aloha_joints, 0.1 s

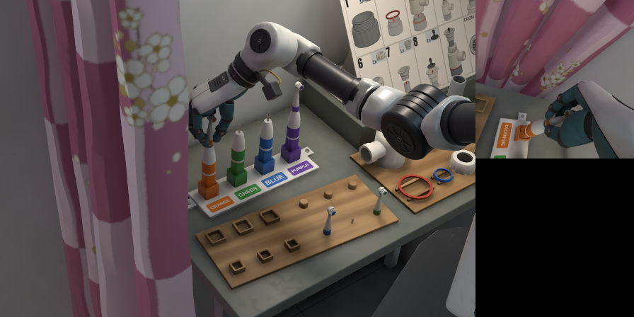R joints 46 21 44 -131 72 114, 628 -255 958, 4 0 -100, 71 71 3, 6, tips 14 35 125, 24 56 125, 6 57 125, -10 43 56, -22 42 51. Torso joints 444. Base. Camera -25 711 1930, 39 -64 -66, -84 -55 4
[0.795, 0.367, 0.763, -2.294, 1.249, 1.994, 0.07, 0.014, 0.035, 0.125, 0.024, 0.056, 0.125, 0.006, 0.057, 0.125, -0.010, 0.043, 0.056, -0.022, 0.042, 0.051, 0.444, 0.000, 0.000, 0.000]

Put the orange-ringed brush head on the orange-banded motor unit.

[0.798, 0.375, 0.809, -2.301, 1.287, 2.028, 0.20, 0.015, 0.026, 0.125, 0.024, 0.065, 0.125, 0.006, 0.066, 0.125, -0.010, 0.042, 0.058, -0.022, 0.041, 0.053, 0.444, 0.000, 0.000, 0.000]
